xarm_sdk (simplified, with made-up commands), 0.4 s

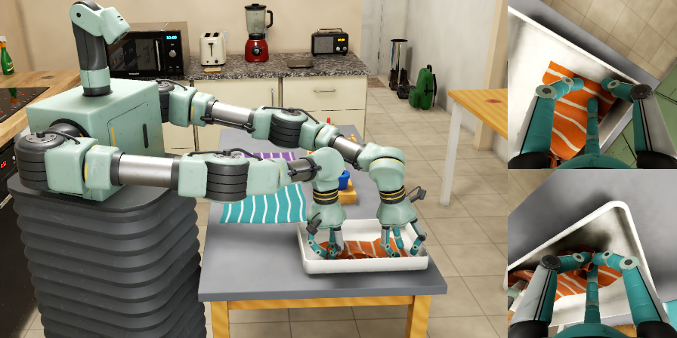R 553 131 22, 8 0 -100, -79 61 -6, 2, tips 0 -11 143, 7 4 142, -7 4 142. L 725 206 25, 22 9 -97, 97 -14 21, 32, tips 0 24 147, 21 -12 147, -21 -12 147. Base. Camera 799 -933 739, -35 84 -41, 93 37 -3
right.set_servo_cartesian([553.5, 130.7, 22.3, -176.4, 2.4, -127.3])
right.set_gripper_position(12)
right.move_thumb(0.0, -11.0, 143.2)
right.move_index(6.7, 3.7, 142.1)
right.move_middle(-7.2, 4.0, 141.9)
left.set_servo_cartesian([725.0, 206.2, 25.1, 167.7, -6.9, 83.4])
left.set_gripper_position(192)
left.move_thumb(0.0, 24.4, 147.1)
left.move_index(20.5, -12.1, 146.8)
left.move_middle(-20.7, -11.9, 146.8)
base.move(0.0, 0.0, 0.0)

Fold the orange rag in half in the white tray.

right.set_servo_cartesian([553.4, 130.4, 24.5, -176.5, 2.4, -127.3])
right.set_gripper_position(139)
right.move_thumb(0.0, 12.9, 128.2)
right.move_index(-20.4, -11.6, 119.0)
right.move_middle(20.0, -11.8, 118.0)
left.set_servo_cartesian([725.2, 206.3, 24.5, 167.7, -6.9, 83.3])
left.set_gripper_position(196)
left.move_thumb(0.0, 24.9, 146.7)
left.move_index(21.0, -12.1, 146.9)
left.move_middle(-21.7, -12.3, 147.0)
base.move(0.1, -0.1, 0.0)
